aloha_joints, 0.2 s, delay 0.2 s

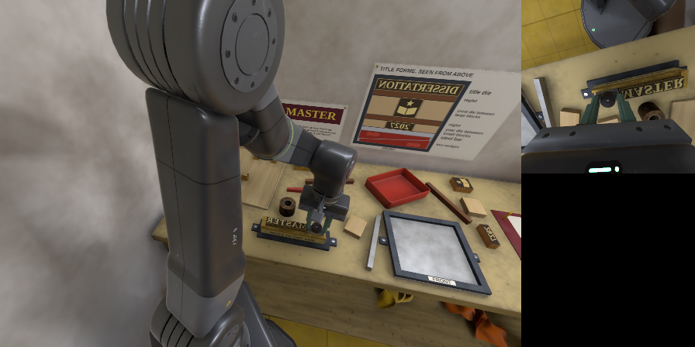R joints 64 21 109 0 51 165, 159 -345 67, 0 0 -100, 75 66 0, 32. Torso joints 378. Camera -97 -40 604, 65 -34 -68, -46 -89 0
[1.109, 0.361, 1.896, 0.002, 0.885, 2.877, 0.29, 0.378]

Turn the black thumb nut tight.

[1.110, 0.364, 1.894, 0.001, 0.887, 2.231, 0.29, 0.378]
